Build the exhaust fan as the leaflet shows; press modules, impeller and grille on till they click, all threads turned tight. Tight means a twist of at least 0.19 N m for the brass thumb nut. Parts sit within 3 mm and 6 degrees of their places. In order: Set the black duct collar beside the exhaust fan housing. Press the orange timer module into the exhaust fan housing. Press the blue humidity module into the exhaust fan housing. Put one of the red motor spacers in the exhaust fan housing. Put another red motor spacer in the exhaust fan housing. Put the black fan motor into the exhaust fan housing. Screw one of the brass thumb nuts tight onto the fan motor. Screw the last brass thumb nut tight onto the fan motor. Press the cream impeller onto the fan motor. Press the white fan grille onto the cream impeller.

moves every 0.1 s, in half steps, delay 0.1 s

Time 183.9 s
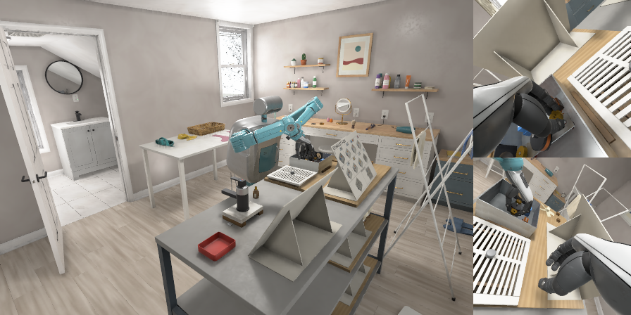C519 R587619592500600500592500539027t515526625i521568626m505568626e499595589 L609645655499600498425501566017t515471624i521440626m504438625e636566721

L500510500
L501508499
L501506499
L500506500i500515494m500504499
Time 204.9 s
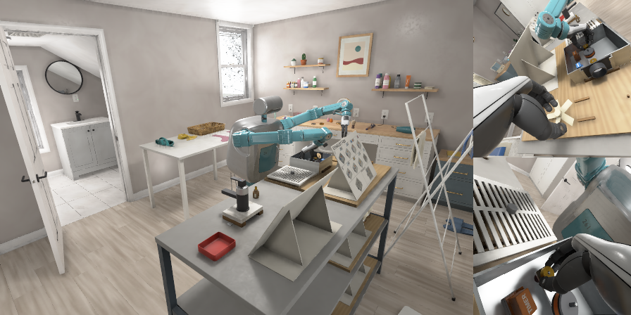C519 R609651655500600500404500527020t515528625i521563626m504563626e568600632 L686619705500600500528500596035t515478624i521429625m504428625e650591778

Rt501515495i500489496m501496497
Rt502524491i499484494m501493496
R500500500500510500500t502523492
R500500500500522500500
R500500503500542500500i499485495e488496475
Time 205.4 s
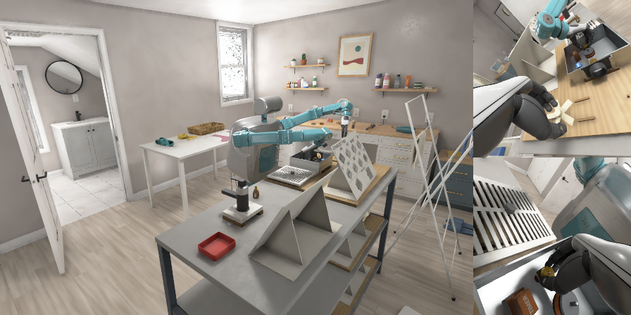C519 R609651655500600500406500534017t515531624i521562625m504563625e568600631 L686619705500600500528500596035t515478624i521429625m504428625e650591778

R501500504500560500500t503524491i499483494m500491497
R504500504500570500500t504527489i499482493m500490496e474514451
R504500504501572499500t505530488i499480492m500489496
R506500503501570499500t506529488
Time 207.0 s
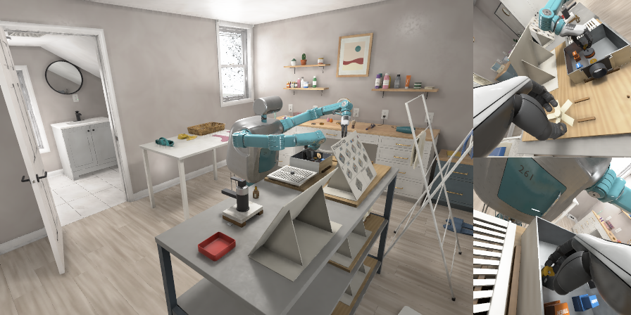C519 R610651655500600500483500599015t514531624i521563626m504560624e551601608 L686619705500600500528500596035t515478624i521429625m504428625e650591778

R504500499500522500500m501494497
hold
hold
R504500499499510499500e493492495
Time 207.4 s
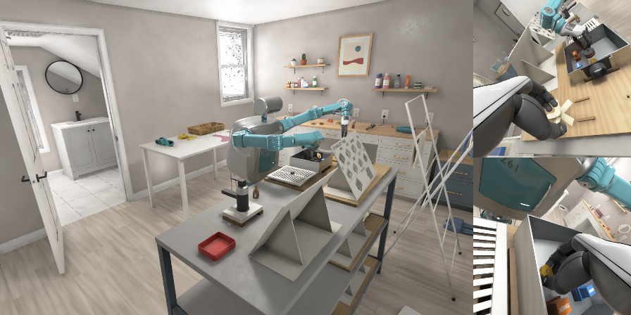C519 R610651655500600500492500600015t515531624i520563626m504559624e550601607 L686619705500600500528500596035t515478624i521429625m504428625e650591778

R503500497499520499500
R503500497500524500500
R503500497500522500500
hold
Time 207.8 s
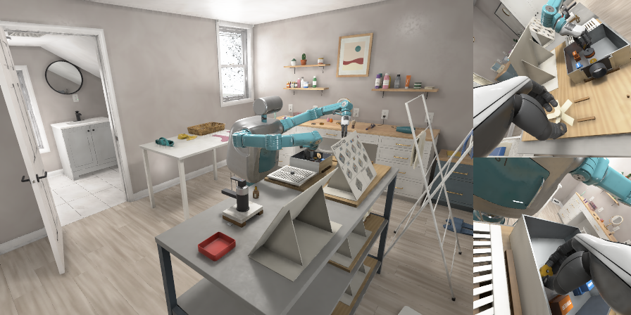C519 R610651655499600500506500600015t513531624i521563626m504559624e547600605 L686619705500600500528500596035t515478624i521429625m504428625e650591778

R503500497499506499500
hold
Rt512530487m500495498
hold
Rt507516495i499488496m500498499
R503498497t499500500i500499500m501500500
Rt500499500i500501500m500501500
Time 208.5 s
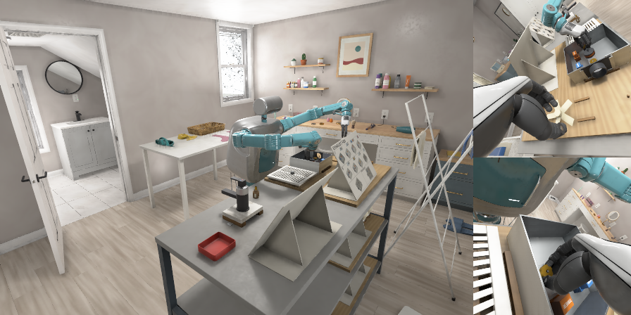C519 R610651655500600500508500600015t513531624i521564626m504559624e546599604 L686619705500600500528500596035t515478624i521429625m504428625e650591778

Rt500498500i500501500m500502500
R501494499t501498500i499501500m500502500
R501488499t501497500i499502500m500503500
R500472500t501495500i500504499m500507501e497480503
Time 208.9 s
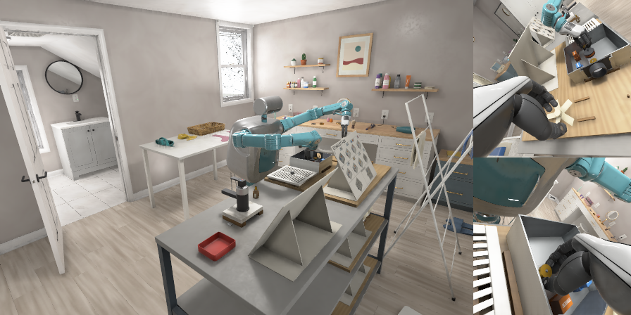C519 R610650655500600500508500600020t512529624i521567626m504562624e546599604 L686619705500600500528500596035t515478624i521429625m504428625e650591778

R499454499t502496500e498472504
R500448500i501501499e496472504
R500456500e498478504
R500468500i500499500m500501500
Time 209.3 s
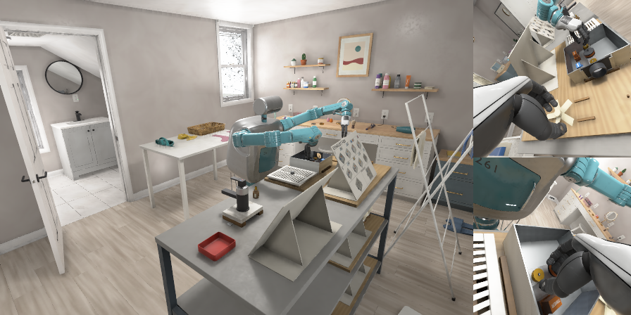C519 R610641655500600500508500600029t514525624i521570625m504568625e546593605 L686619705500600500528500596035t515478624i521429625m504428625e650591778

hold
hold
hold
hold
R500500500
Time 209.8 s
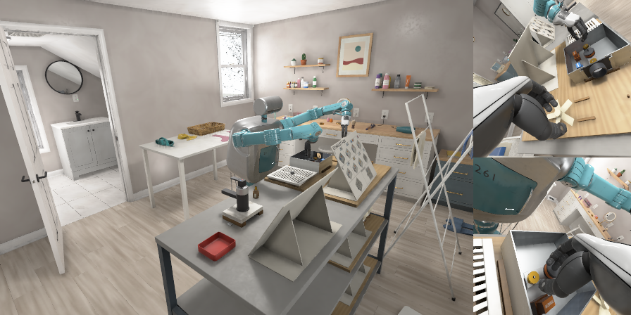C519 R610638655500600500508500600029t514524624i521569625m504568625e546592605 L686619705500600500528500596035t515478624i521429625m504428625e650591778

R500488497500502500500 L503500492500496500500t500505500i500494500m500494500
R498468491500504500500 L507500475500488500500t500507500i500492500m500492500
R489450467501516499500 L512506451500476500500
R475438434500532500500e438466468 L517516424500462500500t500504500
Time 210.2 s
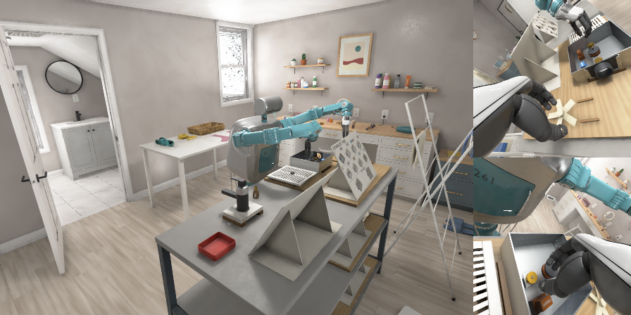C519 R609632652500600500513500599029t514524624i521569625m504568625e543590604 L687620700500600500519500598047t515484624i521422625m504421625e651590775

R466440404500546500500e413464458 L521532407500456500500
R461452386500554500500e401474458 L521552405499454499500
R459468378500558500500e398486460 L520574419499460499500
R456478375501560501500e397492467 L515590440499470499500
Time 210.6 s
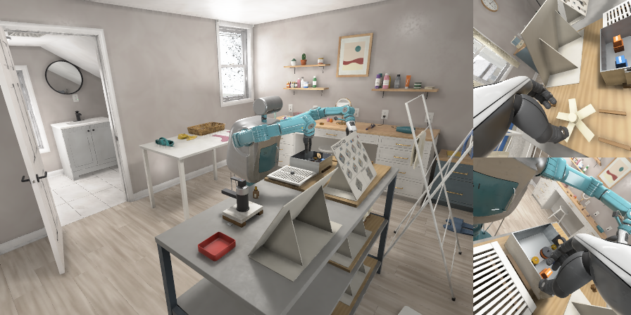C519 R601622629500600500549500587029t514524624i521569625m504568625e523584595 L691630682500600500488500599050t515485624i521421625m504420625e653589766

R456484375500560500500e402496476 L510590461499480499500
R454490376500560500500e412498483 L505580479499488499500
R460494385500556500500 L502564490
R466496401499548501500 L500542497
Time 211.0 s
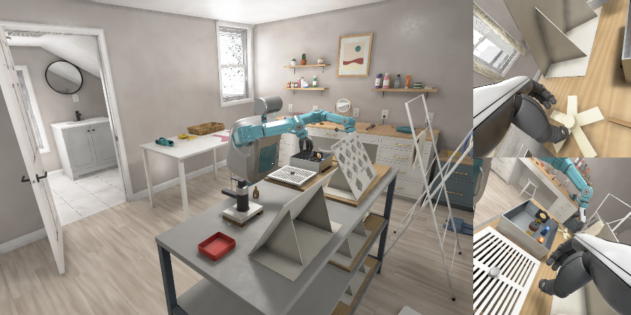C519 R592620604501600501581499559029t514524624i521569625m504568625e504584592 L693646676500600500478500598050t515485624i521421625m504420625e655594762

R473498427499536501500 L501524501
R482498451500524500500 L501510501
R491500470500514500500
hold
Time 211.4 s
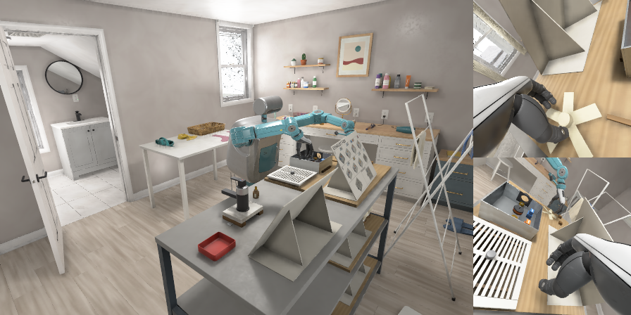C519 R588619592500600501591499541029t514524624i521569625m504568625e498586591 L693649676500600500478500598050t515485624i521421625m504420625e655595762

hold
hold
hold
L500510500t500496500i500503500m500503500
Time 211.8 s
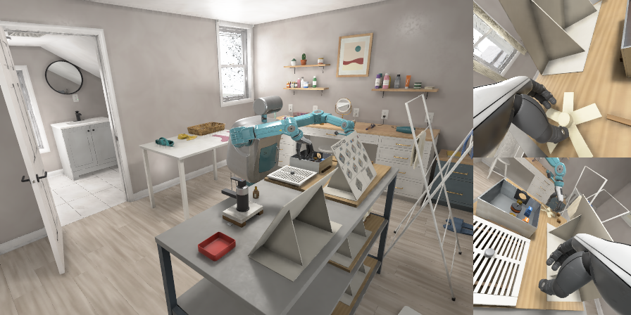C519 R588619592500600500591500541029t514524624i521569625m504568625e498586591 L693649676500600500478500598050t515485624i521421625m504420625e655595762

L500520500t500494500i500505500m500505500
R500500500 L499528499t500494500e500504500
L499528499t500495500i500505500m500505500e503506494
L499522499t500496500i500505500m500505500e500504500
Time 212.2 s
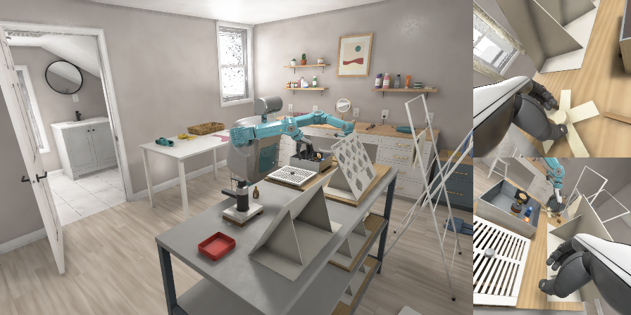C519 R588619592500600500591500541029t514524624i521569625m504568625e498586591 L693654676500600500478500598039t515480624i521426625m504425625e656596762

L500516500t500496500i500505500m500505500
Lt500496500i500505500m500505500
Lt500496500i500505500m500505500
Lt500496500i500505500m500505500
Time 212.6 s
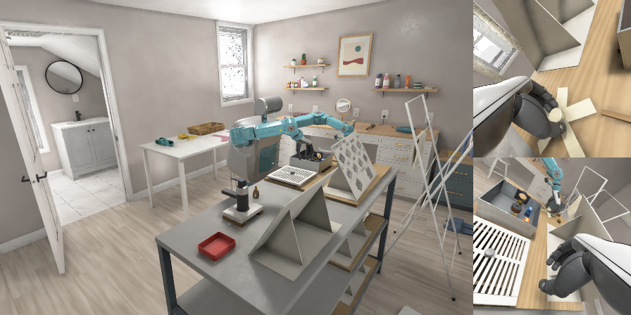C519 R588619592500600500591500541029t514524624i521569625m504568625e498586591 L693656676500600500478500598029t515475625i521432625m505432625e656597762

Lt500495500i500505500m500505500
Lt500500499i500503500m500505500
Lt500495499i500503499m500501499
Lt501486496i499508497m500503498
Lt502476493i499513496m500505497
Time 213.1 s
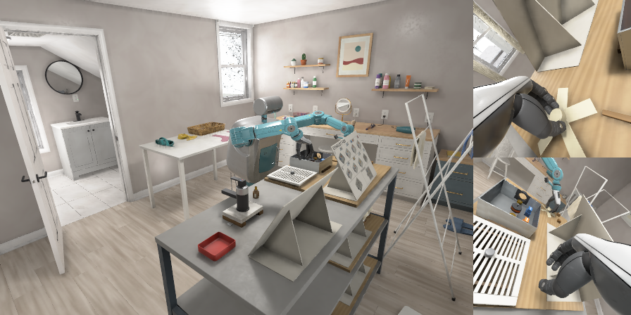C519 R588619592500600500591500541029t514524624i521569625m504568625e498586591 L693656676500600500478500598025t515475624i521435625m504435625e656597762

Lt502476492i499514495m500507497
hold
L500494500t502478493i499515495m500508497
L500486500
